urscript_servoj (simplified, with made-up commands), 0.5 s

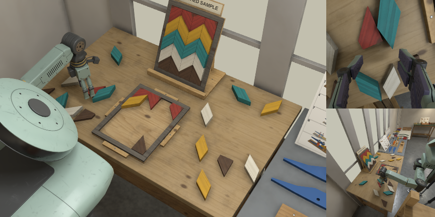R joints -90 103 79 91 76 100 21, 617 361 921, 0 0 -100, -41 -91 0, 68. Torso joints 588. Base. Camera -202 -659 2177, 54 40 -74, 57 -82 -3
servoj([-1.5668, 1.7972, 1.3817, 1.5851, 1.3350, 1.7470, 0.3588])
rq_move(110)
set_torso([0.588])
set_base([0.000, 0.000, 0.0000])

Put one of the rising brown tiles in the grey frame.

servoj([-1.6586, 1.7860, 1.4354, 1.2798, 1.3969, 1.7581, 0.4756])
